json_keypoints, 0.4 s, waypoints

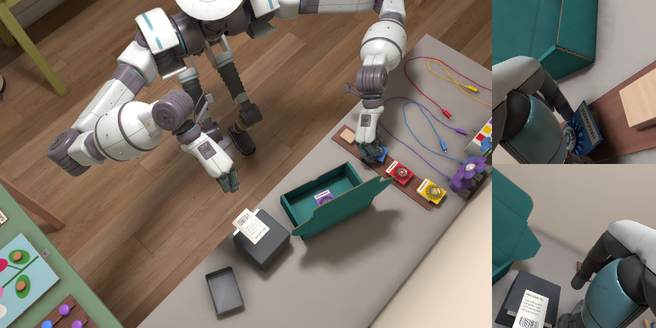R 724 -227 1189, 18 4 -98, 97 18 18, 22, tips 21 29 153, 22 87 155, 9 54 94. L 751 300 933, 39 30 -87, -61 79 0, 34, tips 22 -20 154, 21 -95 154, 8 -54 86. Base. Camera 1204 -339 2274, -41 15 -90, 46 89 -6
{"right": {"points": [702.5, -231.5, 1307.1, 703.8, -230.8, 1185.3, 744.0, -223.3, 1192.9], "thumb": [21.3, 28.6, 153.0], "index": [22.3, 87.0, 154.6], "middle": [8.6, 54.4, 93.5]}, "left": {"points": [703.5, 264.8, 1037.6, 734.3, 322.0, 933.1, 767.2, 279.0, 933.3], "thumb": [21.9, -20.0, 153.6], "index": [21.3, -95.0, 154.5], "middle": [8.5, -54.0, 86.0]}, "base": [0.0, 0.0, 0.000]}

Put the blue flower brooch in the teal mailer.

{"right": {"points": [702.1, -231.5, 1307.4, 703.4, -230.8, 1185.6, 743.7, -223.3, 1193.2], "thumb": [20.7, 28.0, 152.7], "index": [21.6, 87.5, 154.6], "middle": [8.5, 55.1, 93.2]}, "left": {"points": [687.6, 255.9, 1089.3, 729.8, 301.8, 984.9, 749.2, 267.3, 985.0], "thumb": [21.9, -25.2, 152.5], "index": [22.1, -90.5, 154.3], "middle": [8.5, -55.0, 83.3]}}
